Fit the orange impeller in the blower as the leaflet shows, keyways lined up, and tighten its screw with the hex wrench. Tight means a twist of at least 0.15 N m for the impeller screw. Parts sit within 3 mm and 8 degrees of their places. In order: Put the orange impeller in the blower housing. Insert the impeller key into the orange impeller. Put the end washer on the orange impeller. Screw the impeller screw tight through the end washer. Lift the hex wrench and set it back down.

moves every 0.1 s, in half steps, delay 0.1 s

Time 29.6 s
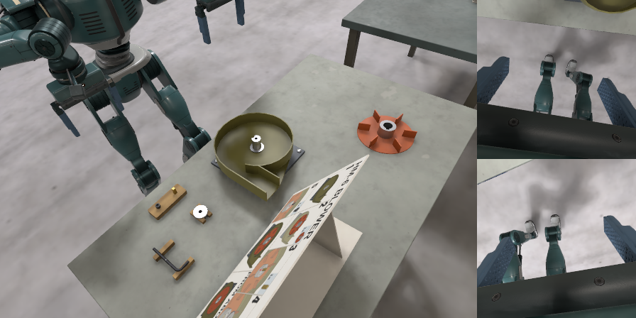C550 R404625392501600499426500432110e329582395 L481608454500600501426501432110e487566527

hold
B504501499
B513502496
B526505492
B539507489
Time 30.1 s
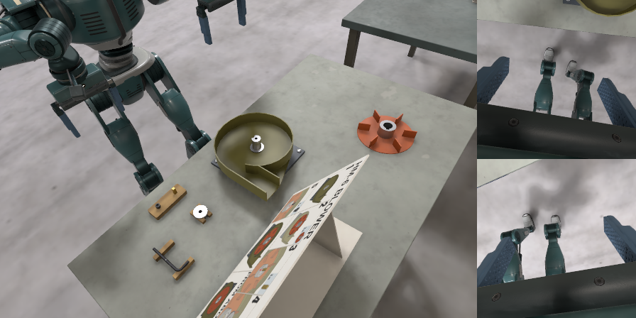C550 R407625389501600499425500433110e332582392 L485608449501600500426501433110e492566522

B549509486
B556510484
B560510482
B562510482
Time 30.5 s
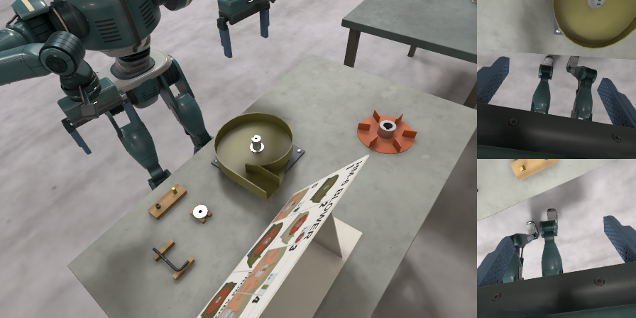C550 R420625372501600499422500437110e345582379 L501608429500600500423501437110e511566501

B559510483
B554509484
B546508486
B535506489
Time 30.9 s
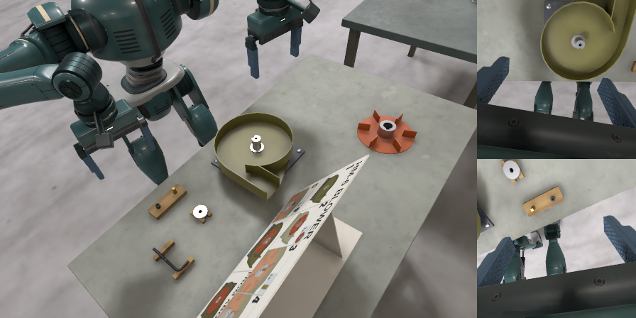C550 R432626354501600500419500441110e358582365 L516609407500600501420501441110e529566479

B523504493
B511502497
hold
hold
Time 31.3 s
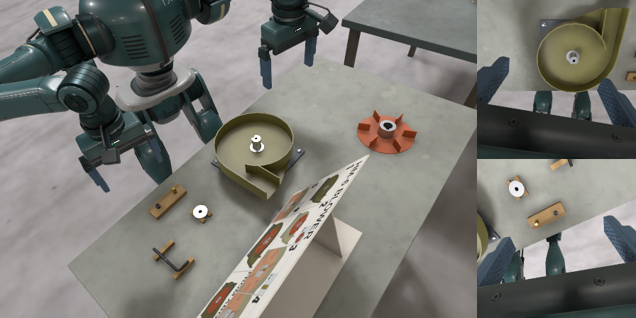C550 R435626350501600500419500442110e361582361 L519609401500600501419501442110e534566473

hold
hold
hold
hold
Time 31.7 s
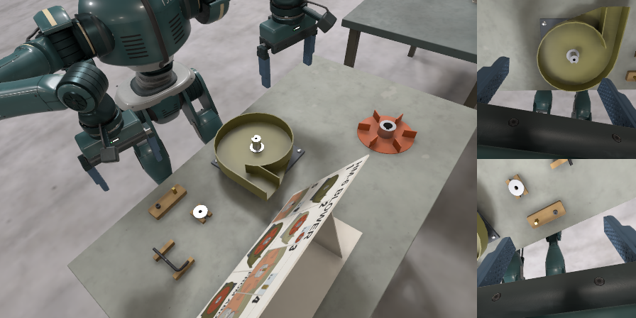C550 R435625350501600499419500442110e361582362 L519608402500600501419501442110e534566474

hold
R502516507500498500490 L516514503500490500497
R505538519500494500463 L535532508500478500488
R509566533500488500500 L561556514500462500500
R513588544500484500460 L581574518500448500489
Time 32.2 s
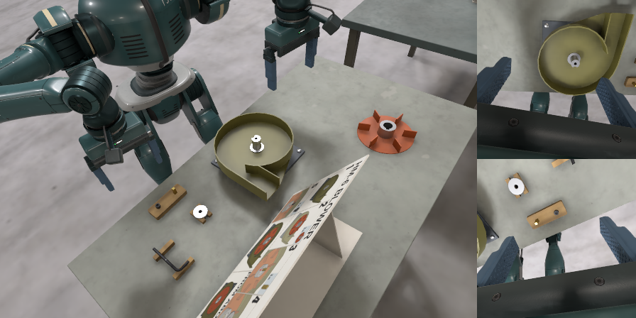C550 R435631353501600499420500439092e361585361 L524613403500600501426501433098e536570476

R513602550502482501460 L593584519500442500500
R514606553502482501460e519534492 L594586520500440500491
R514600553500482500460 L594584520498442499500
R512596554501482498464 L596584522498440499491
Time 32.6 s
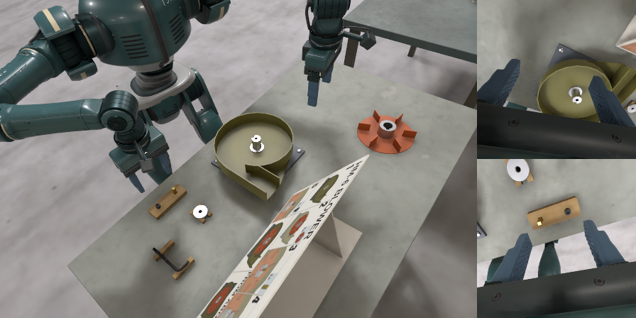C550 R438653364500600500429499429056e364593359 L544631407500600501462500408081e542579482

R510570542501486498500 L593584519500440500500e509534508
R507542526500492500500 L593584519500440500490
R504520514500496500500 L593582519500440497500
L596580522500438497500
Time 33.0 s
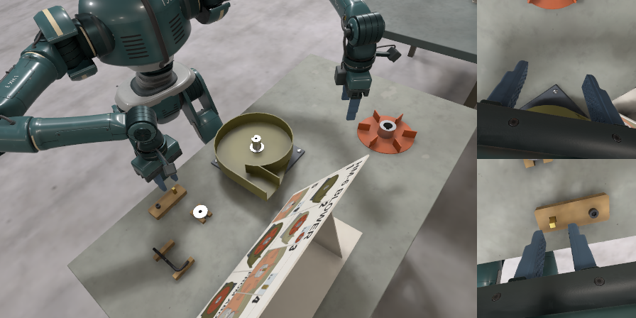C550 R441667372500600500436500423025e368598358 L564650411499600501507501400063e543587482

L599572521498442499500
L597562520498448499500
L580544516498460499500
R500500500 L552524509498474499500
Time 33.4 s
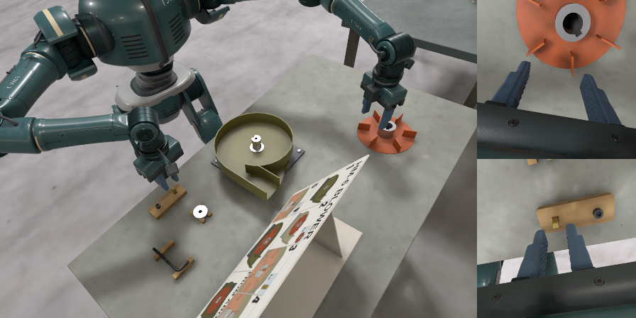C550 R441667372500600500436500423025e368598358 L585665416499600500547500412063e542598474

L526510503
L506502499501498498500
hold
hold
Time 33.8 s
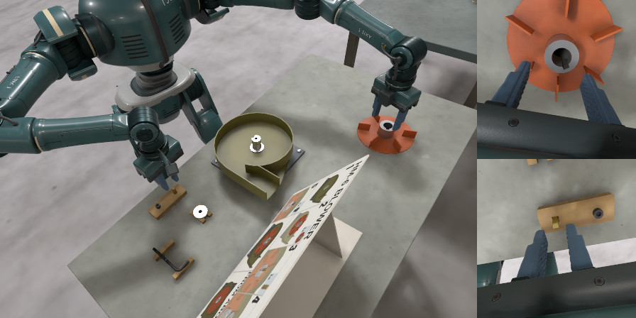C550 R441667372500600500436500423025e368598358 L590667417500600500554500416063e541600471

hold
hold
L515516504
L527534512499500502500
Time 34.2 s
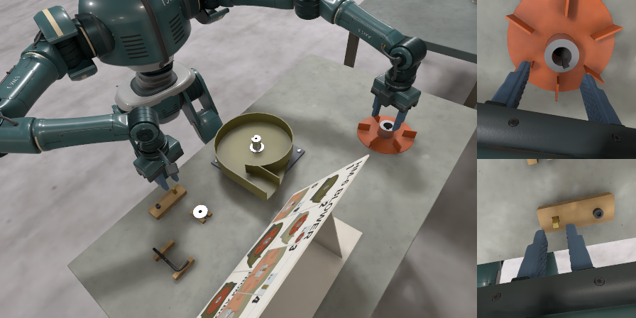C550 R441667372500600500436500423025e368598358 L592668417500600500554500416063e540601470

L520546511
L507546504
L502540501
L500530500
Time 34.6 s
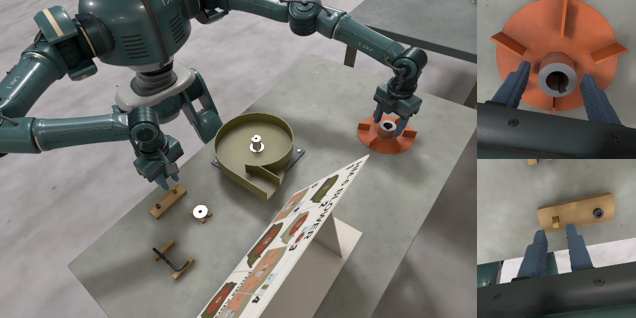C550 R441667372500600500436500423025e368598358 L594676418499600500554500416063e537608465

L501514498
hold
L500500500
hold
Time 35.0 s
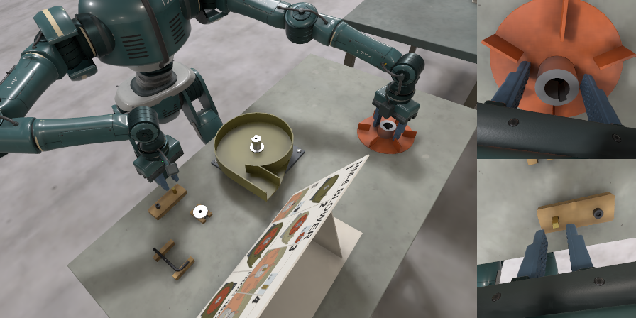C550 R441667372500600500436500423025e368598358 L594679418500600499554500416063e534611461

L500500500500500500460
L500500500500500500460
L500500500500500500460
L500500500500500500460
L500500500500500500490
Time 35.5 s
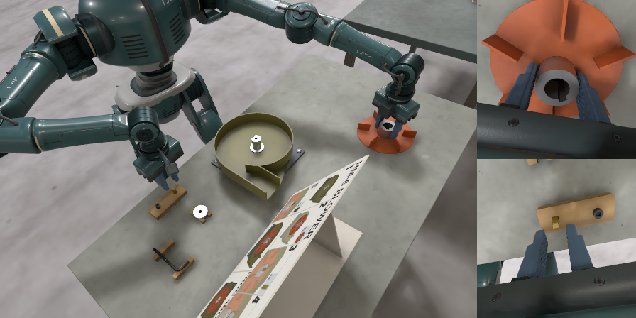C550 R441667372500600500436500423025e368598358 L594679418500600499554500416045e534611461

L500500500500500500490
L500500500500500500490e503494505
Le504496508
hold
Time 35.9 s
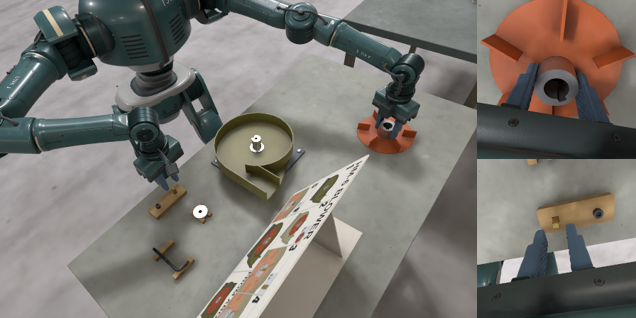C550 R441667372500600500436500423025e368598358 L594679418499600500554500416044e534611462

hold
hold
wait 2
L500490500
L498478499500502500500
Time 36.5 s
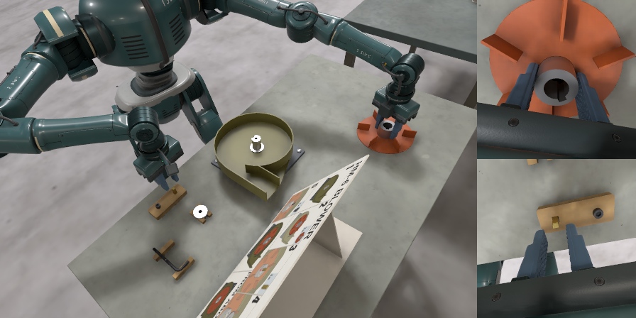C550 R441667372500600500436500423025e368598358 L594679418499600500554500416044e535611462

L485462496500516500500
L472452493498530499500
L462448492498536499500
L454442490500546500500
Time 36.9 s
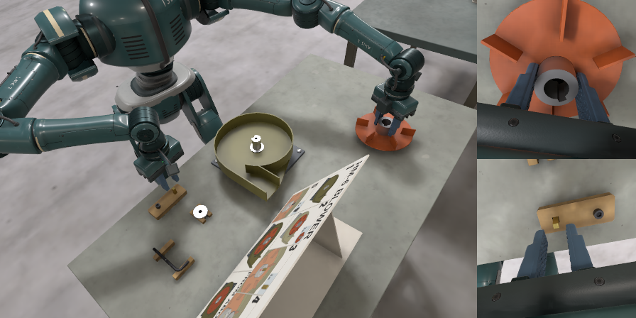C550 R441667372500600500436500423025e368598358 L590673417500600500540500409044e541600473

L436432486500564500500
L419428482500578500500
L410434483500582500500
L407446481502582501500
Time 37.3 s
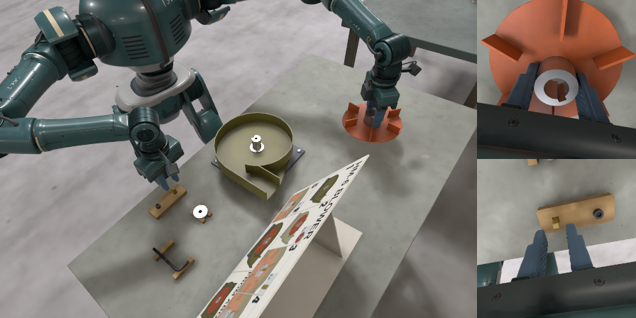C550 R441667372500600500436500423025e368598358 L575660415501600500491500400044e544590482

L403460480502582501500
L400474480500582500500
L394486481500584500500
L393494479502582501500
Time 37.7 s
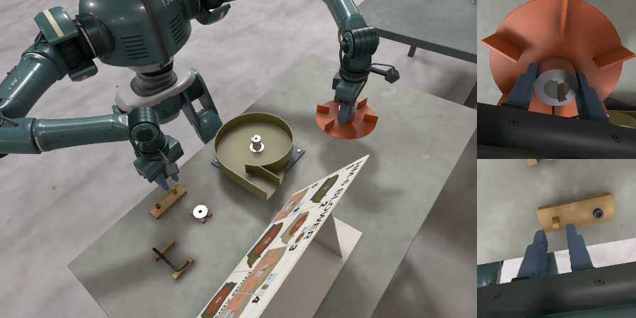C550 R441667372500600500436500423025e368598358 L557654411501600500440501420044e544587484

L391498478502580501500
L406498482502570501500
L432496488499552502500
L459496493499530502500
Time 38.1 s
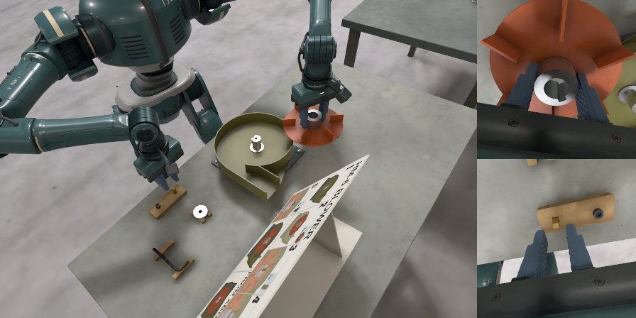C550 R441667372500600500436500423025e368598358 L535654407501600500406501467044e543586481

L484496497500512500500
hold
hold
L478494498500498500500
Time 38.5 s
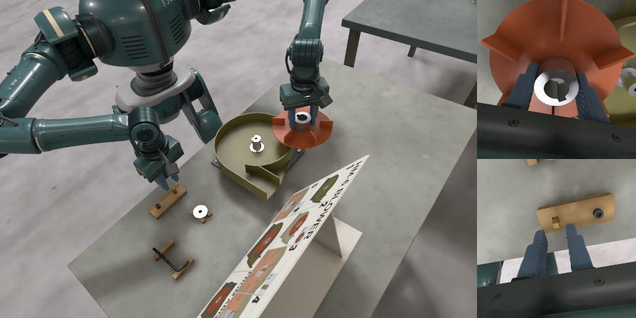C550 R441667372500600500436500423025e368598358 L530654407500600500402500481044e542586479

L453494495
L416496488
L391496485499498502500e481488456
L381500485e475486446
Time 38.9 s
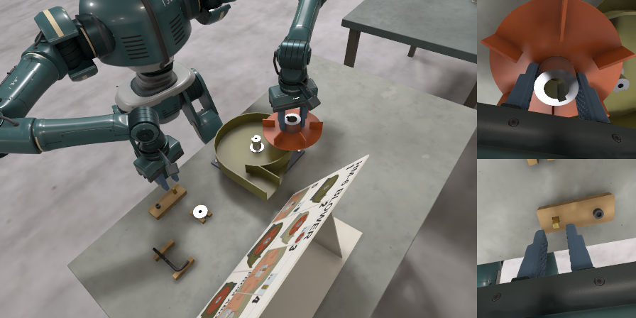C550 R441667372500600500436500423025e368598358 L517654405501600500402501480044e540585473

L392500487e472488446
L434504492
L476506498
hold
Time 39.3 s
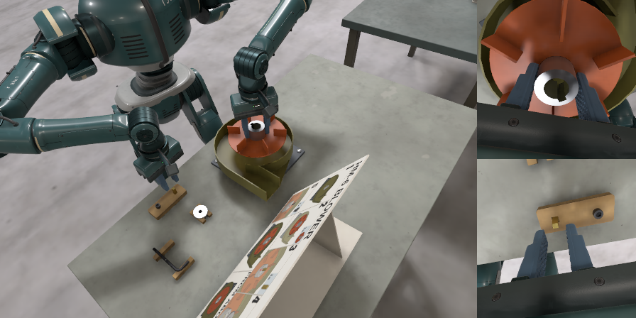C550 R441667372500600500436500423025e368598358 L498655403501600500402501480044e536584465

hold
L500494500
hold
hold
L502498501
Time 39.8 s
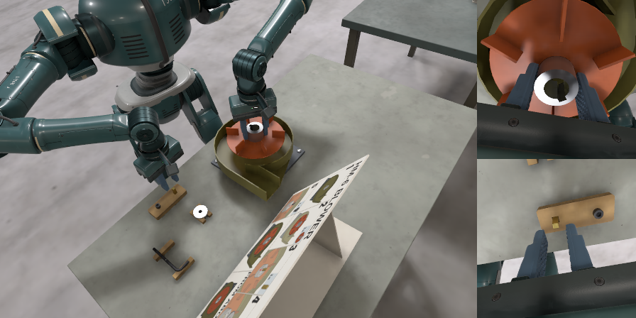C550 R441667372500600500436500423025e368598358 L498656403500600500402500480044e536585465

L502500501
L502502501
L500504500
L500504500
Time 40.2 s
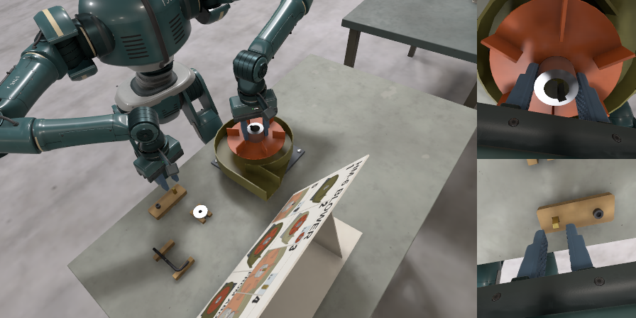C550 R441667372500600500436500423025e368598358 L498658403500600500402500480044e536585465

L500504500
L500504500
L500506500
L500506500
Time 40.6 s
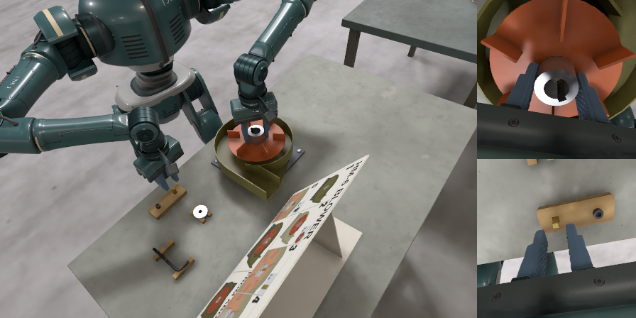C550 R441667372500600500436500423025e368598358 L499660403500600500402500480044e536586465

L499506502
L499504502
L500504500
L500506500
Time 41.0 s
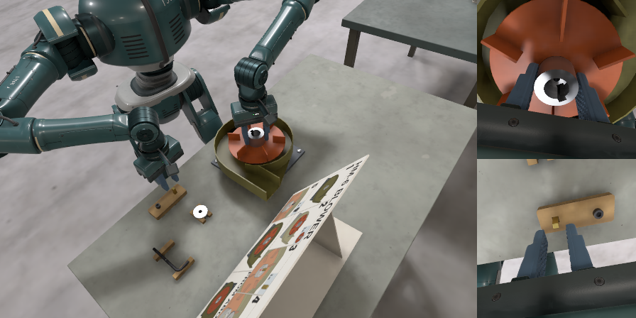C550 R441667372500600500436500423025e368598358 L498662403500600500402500479044e536588464

L500506500
L500506500
L499504502
L499506502
